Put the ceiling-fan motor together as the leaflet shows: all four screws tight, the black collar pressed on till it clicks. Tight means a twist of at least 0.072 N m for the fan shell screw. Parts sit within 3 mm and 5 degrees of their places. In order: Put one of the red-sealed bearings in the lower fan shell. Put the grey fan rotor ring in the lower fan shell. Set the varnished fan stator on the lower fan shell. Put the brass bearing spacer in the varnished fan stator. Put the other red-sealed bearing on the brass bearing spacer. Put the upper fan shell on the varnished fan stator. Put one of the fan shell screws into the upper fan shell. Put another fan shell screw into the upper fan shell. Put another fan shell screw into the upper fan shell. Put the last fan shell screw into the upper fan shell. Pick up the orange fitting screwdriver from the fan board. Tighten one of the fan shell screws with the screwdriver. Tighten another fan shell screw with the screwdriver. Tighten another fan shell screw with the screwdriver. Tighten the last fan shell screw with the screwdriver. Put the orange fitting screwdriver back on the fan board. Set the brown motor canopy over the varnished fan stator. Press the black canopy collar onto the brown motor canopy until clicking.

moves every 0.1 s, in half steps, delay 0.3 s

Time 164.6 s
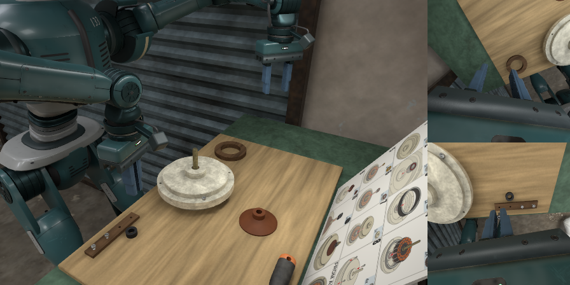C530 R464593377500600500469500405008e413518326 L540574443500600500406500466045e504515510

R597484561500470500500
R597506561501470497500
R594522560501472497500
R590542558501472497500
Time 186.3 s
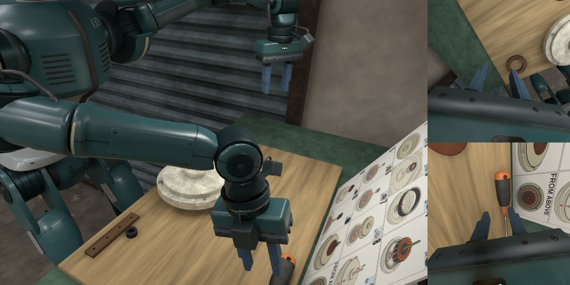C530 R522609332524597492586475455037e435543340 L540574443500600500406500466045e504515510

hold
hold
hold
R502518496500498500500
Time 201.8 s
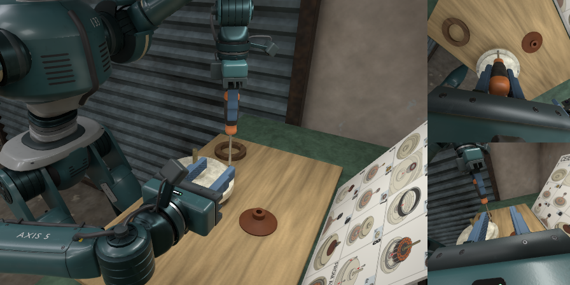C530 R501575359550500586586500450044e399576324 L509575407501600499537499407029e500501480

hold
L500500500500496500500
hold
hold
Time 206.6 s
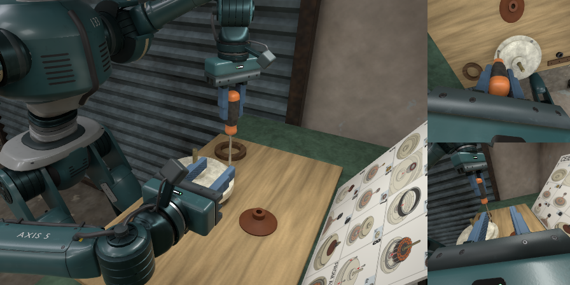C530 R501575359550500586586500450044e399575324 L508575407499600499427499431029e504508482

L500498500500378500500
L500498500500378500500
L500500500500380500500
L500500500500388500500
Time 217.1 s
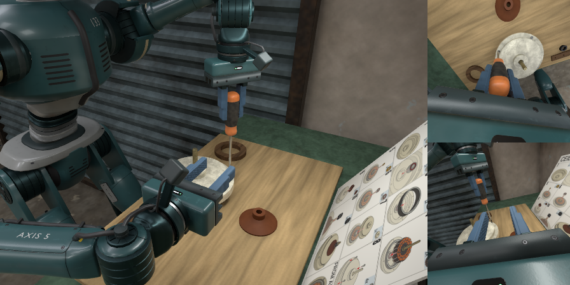C530 R501575359550500586586500450044e399575324 L509576407499600499427499431029e505509482

L498500501500380500500
L500498500500380500500
L500500500500380500500
L500500500500388500500e479470489
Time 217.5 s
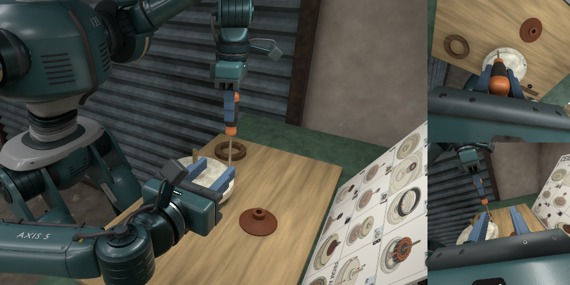C530 R501575359550500586586500450044e399575324 L509576407500600499495499400029e502504481

L500498500500428500500
L500498500
hold
hold
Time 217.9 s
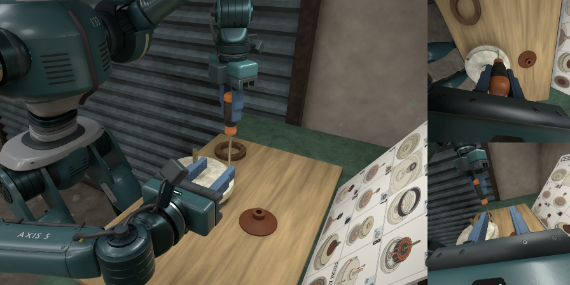C530 R501575359550500586586500450044e399575324 L509576407501600500569499427029e498498479

L500508500
L500512500500508500500
L500512500500548500500
L500508500500592500500
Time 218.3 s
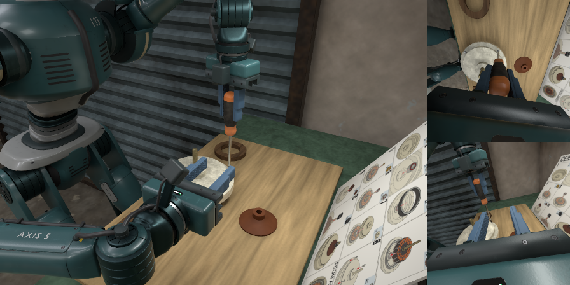C530 R501575359550500586586500450044e399575324 L509576407501600499572499431029e498499479

L501508502500616500500
L501508502500620500500
L501508502500622500500
L503508501500622500500e513526506
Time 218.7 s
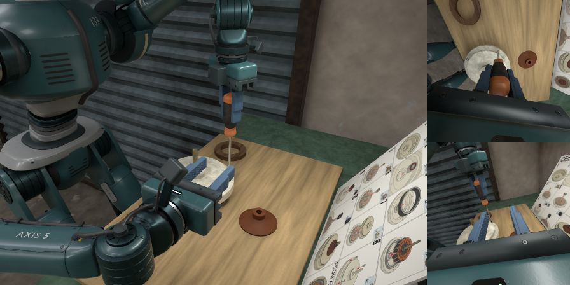C530 R501575359550500586586500450044e399575324 L508577407500600499527499404029e501503480

L503508501500622500500
L503508501500622500500
L503508501499622498500
L503508501499622498500
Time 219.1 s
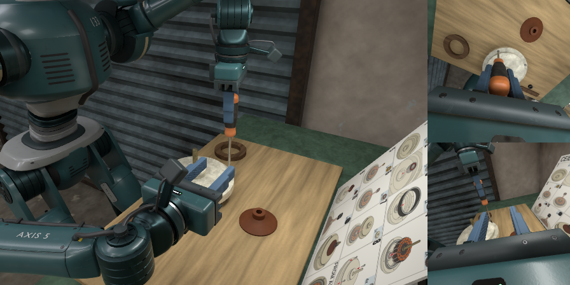C530 R501575360550500586586500450044e399576324 L508577407499600499454499411029e504508482

L503508501499622498500e508520502
L503508501502622499500e507516500
L502508499502622499500e507518500
L503508501500622500500e508522502
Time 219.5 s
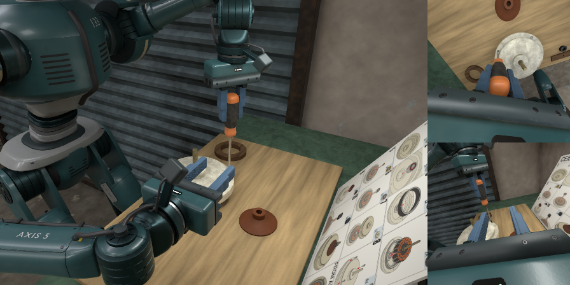C530 R501575360550500586586500450044e399576324 L508577407499600500401499489029e506513482

L503506501500622500500e508524502
L503506501500622500500
L503506501501622497500
L503506501500622500500e504514500
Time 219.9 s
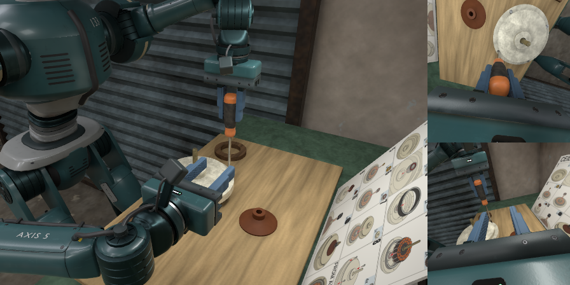C530 R501575359550500586586500450044e399576324 L508577407499600501420499560029e508517482

L504506500500622500500
L503506501502620499500
L503506501501620497500
L503506501501614497500
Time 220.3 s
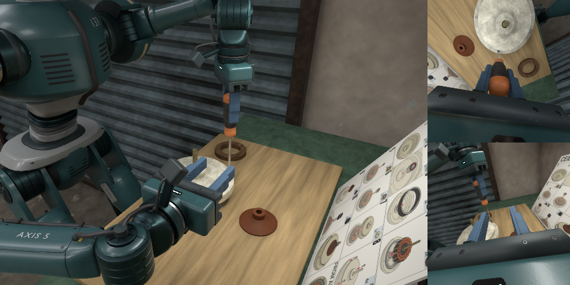C530 R501575360550500586586500450044e399576324 L508577407499600501495499600029e509520482

L503506501500574500500
hold
L502506499501506497500
L502506499501502497500
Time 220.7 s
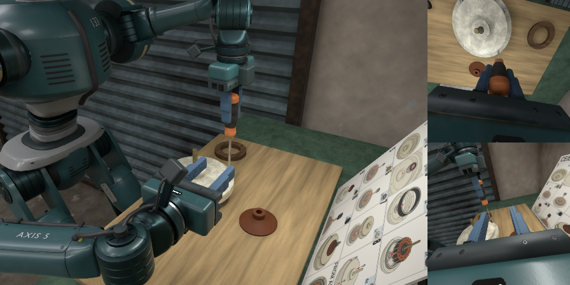C530 R501575360550500586586500450044e399576324 L508577407500600500571500571029e510523483

hold
hold
L503500501
L503494501499492498500e497486502
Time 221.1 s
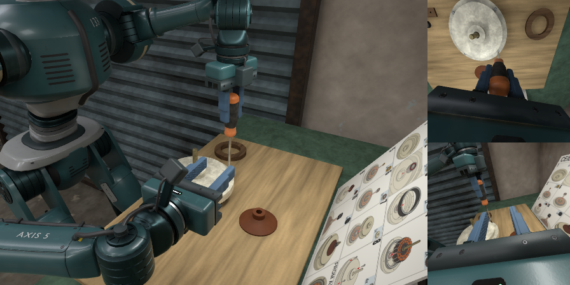C530 R501575360550500586586500450044e399576324 L508577407500600501573499569029e510523482

L503492501499452498500
L502492499499408498500
L500498500500386500500
L500500500500382500500
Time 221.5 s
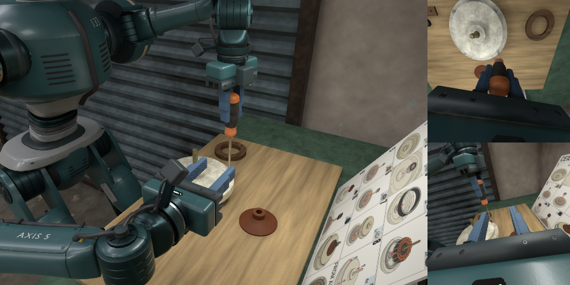C530 R501575359550500586586500450044e399576324 L509576407500600500563500578029e509521483

L500500500500378500500e495482499
L498500501498378501500
L498498501497380499500
L498500501498380501500e494482501
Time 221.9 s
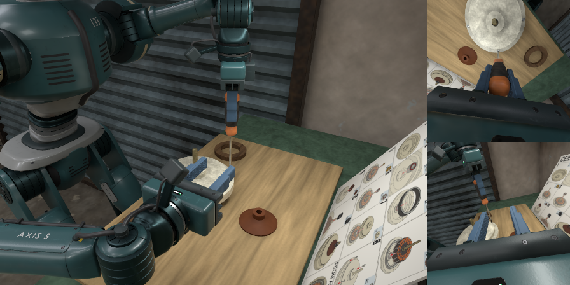C530 R501575359550500586586500450044e399575324 L509576407500600501473499596029e509519482

L499500498498380501500
L499500498500380500500
L500498500500380500500
L500498500500380500500e490476499
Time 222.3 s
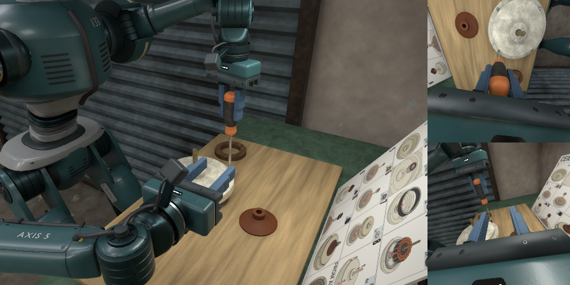C530 R501575359550500586586500450044e399576324 L508576407499600500414499551029e507515483

L500500500500380500500
L499500498500380500500
L499500498499380498500
L500500500499380498500e487472498
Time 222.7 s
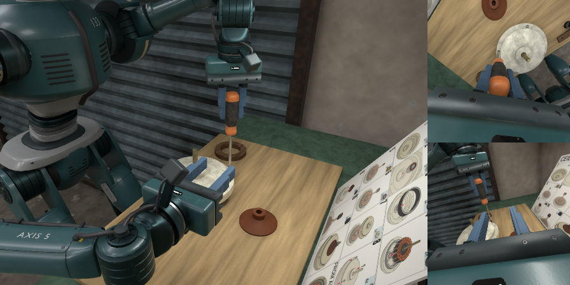C530 R501575360550500586586500450044e399576324 L508576407499600500405499468029e506511482

L500498500498382501500
L500498500498380501500
L500500500500380500500e483472491
L499500498500380500500
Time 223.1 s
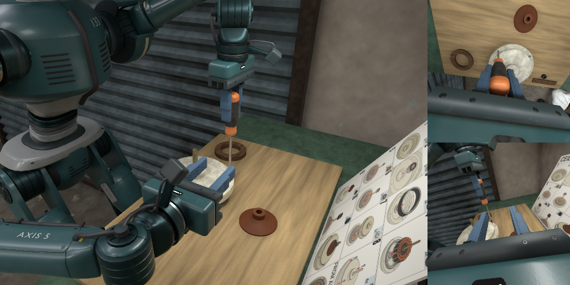C530 R501575359550500586586500450044e399575324 L508576407500600499463499407029e503506482

L498500501500380500500
L498500501500388500500
L500500500500428500500
L500500500500472500500
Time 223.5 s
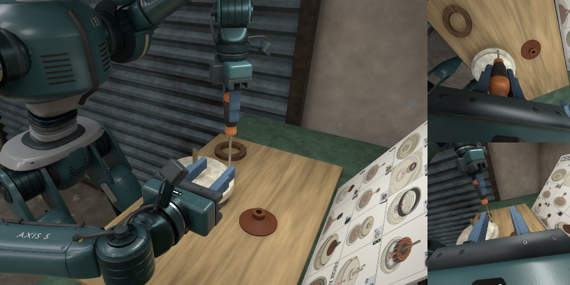C530 R501575359550500586586500450044e399575324 L508576407501600499547499412029e500501480

hold
L500500500500500500500
hold
hold
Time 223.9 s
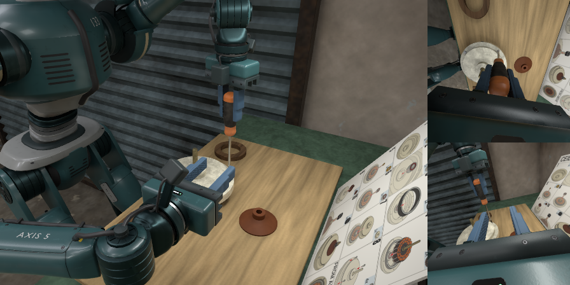C530 R501575359550500586586500450044e399575324 L508576407501600499572499431029e499499479

L500506500
L500512500500508500500
L500510500500548500500e507512503
L500508500500592500500e514520508
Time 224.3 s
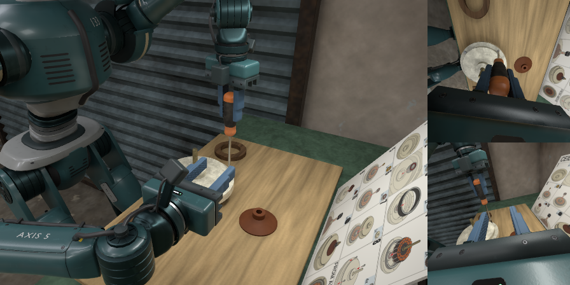C530 R501575360550500586586500450044e399575324 L508577407501600499572499431029e499499479

L501508502500616500500e519528512
L501508502500624500500e521532511
L503508501500624500500e518532510
L503508501500622500500e516530507
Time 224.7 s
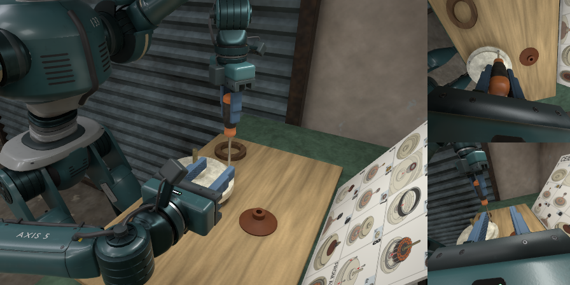C530 R501575359550500586586500450044e399575324 L508577407501600499516499401029e501502480

L503508501500622500500e516528507
L503508501500622500500e515526505
L503506501500624500500
L503506501500622500500
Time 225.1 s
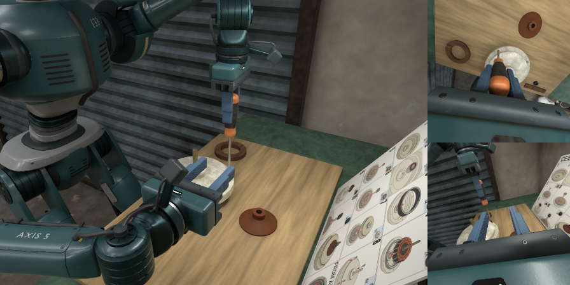C530 R501575360550500586586500450044e399576324 L508577407499600499443499418029e504508482

L503506501500622500500
L503506501500614500500
L503506501500574500500
L503506501499532498500
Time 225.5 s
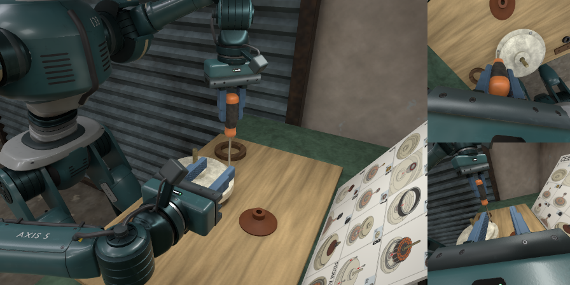C530 R501575359550500586586500450044e399575324 L508577407499600500400499491029e506513482

hold
hold
L502506499500534500500e500502500
L502506499500568500500
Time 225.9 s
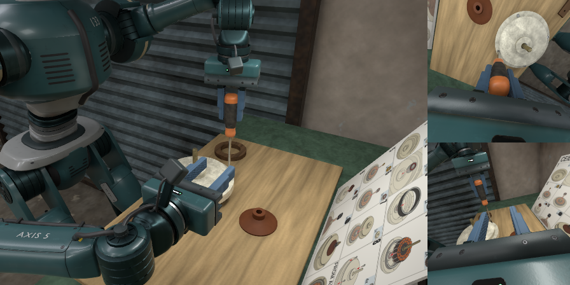C530 R501575360550500586586500450044e399575324 L508577407499600500403499524029e507515482

L502506499499584498500
L503506501499580498500
L503506501500552500500
L502506499500522500500
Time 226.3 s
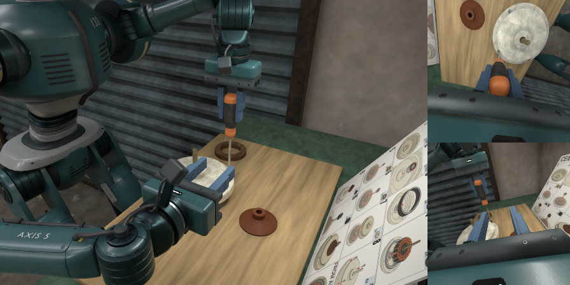C530 R501575360550500586586500450044e399576324 L508577407499600501423499563029e508516482

L502506499
L502506499499504498500
hold
L502506499499510498500
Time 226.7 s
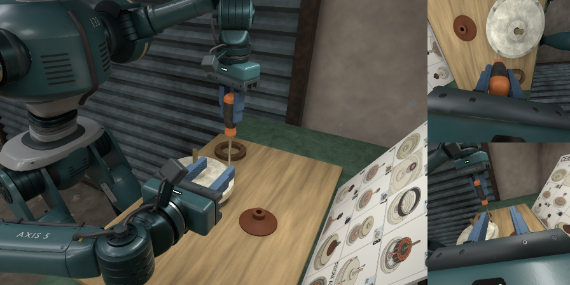C530 R501575360550500586586500450044e399576324 L508577407499600501433499574029e508517482

L502506499499550498500
L503506501500586500500e503508501
L503506501500570500500
L502506499499534498500
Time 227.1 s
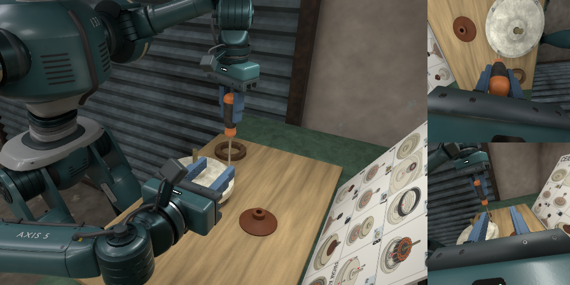C530 R501575360550500586586500450044e399576324 L508577407499600501451499587029e508518482

hold
hold
L502504499500496500500
L502502499500488500500
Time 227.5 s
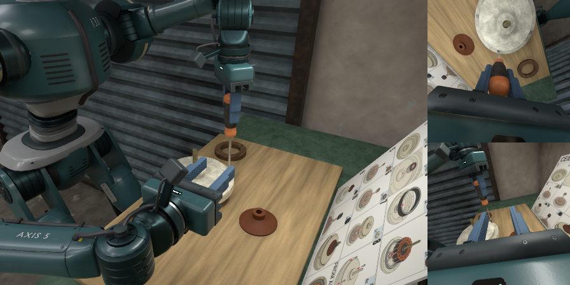C530 R501575360550500586586500450044e399575324 L508577407500600501471499596029e508518482

L501492502
L501480502499488498500
L500464500499454498500
L496460500500414500500
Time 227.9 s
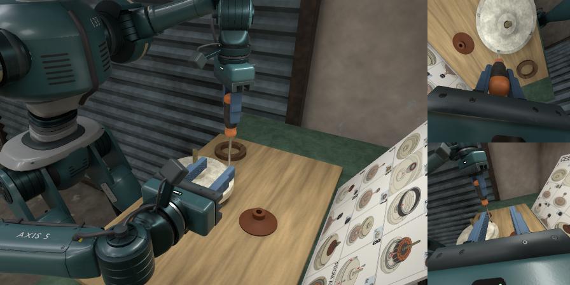C530 R501575359550500586586500450044e399576324 L508576407499600501466499594029e508518482

L489472504500392500500e488468507
L481490511498388501500e489470513
L469500518498388501500
L461500524500388500500
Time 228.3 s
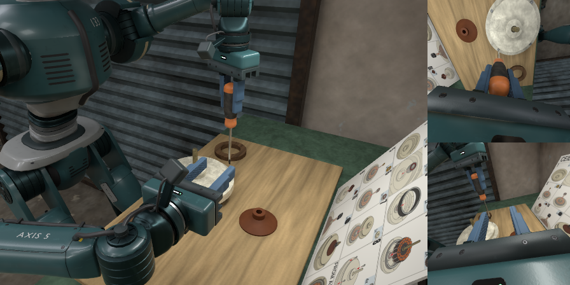C530 R501575359550500586586500450044e399576324 L508570407499600501424499565029e506513483

L453500526500388500500
L449500528500388500500e482464525
L447500529498386501500e478460525
L446498530498386501500e477460523
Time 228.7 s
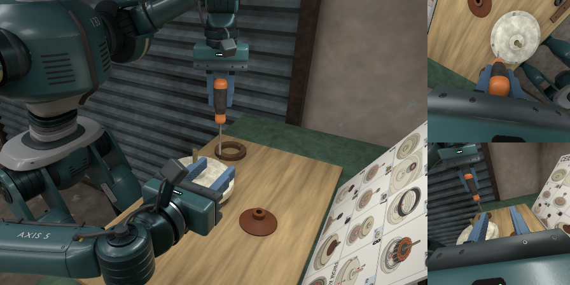C530 R501575359550500586586500450044e399575324 L500570412499600500400499490029e504508487

L449500528498388501500e477462521
L454500528500388500500e474460515
L462500523500386500500e471462510
L470500516501388502500e470462504
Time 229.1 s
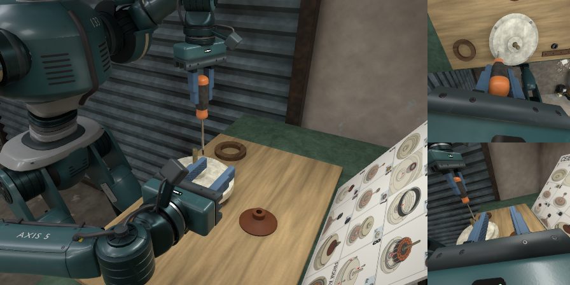C530 R501575359550500586586500450044e399575324 L489570418500600499438499421029e500500492

L482508509499386503500e470464497
L491516505498386501500
L498522501500388500500
L500520500500396500500
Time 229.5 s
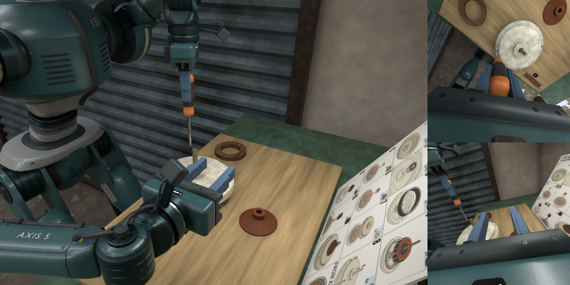C530 R501575360550500586586500450044e399576324 L483570422500600499516499401029e494492493

L500512500500432500500
hold
L500500500500496500500
hold
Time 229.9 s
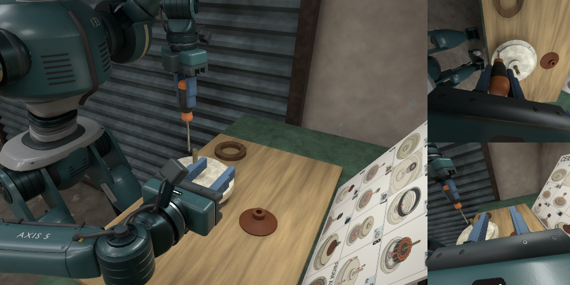C530 R501575359550500586586500450044e399576324 L482574422501600499575499433029e489486490

hold
L499502498
L498504497
L498510497
L499512498500508500500
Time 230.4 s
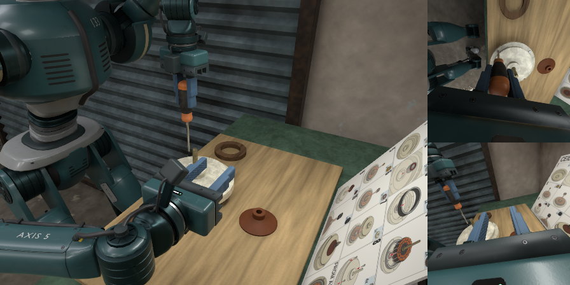C530 R501575359550500586586500450044e399576324 L482575422501600499576499435029e489486490

L500510500501548502500
L500508500500590500500
L501508502500614500500
L501508502500620500500e532538514
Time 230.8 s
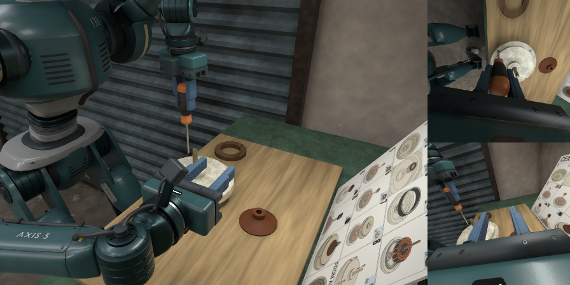C530 R501575360550500586586500450044e399575324 L482576421501600500567499425029e490488489

L503508501500620500500e528536511
L503508501500620500500e527536510
L503506501500622500500e526536508
L503506501500622500500
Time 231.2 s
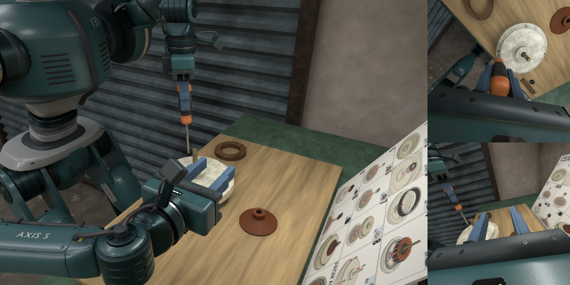C530 R501575360550500586586500450044e399576324 L482576422500600500490500400029e496495491

L503506501500620500500
L504506502500620500500e517532506
L505506501500620500500
L504506500499620498500
